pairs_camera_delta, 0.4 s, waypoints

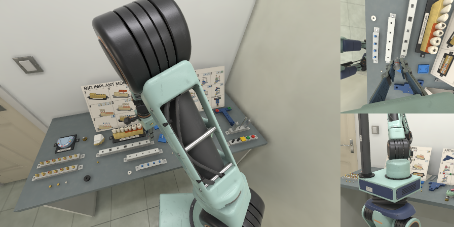R -111 120 721, 0 67 74, -62 -58 53, 16. Base. Camera 741, 0 -67 -74

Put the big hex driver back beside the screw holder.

position x=+27 y=+39 z=-10 rotation rx=-0.6 ry=-8.7 rz=-9.6 grip=-16 | base forward=+0 left=+0 turn_left=+0.0
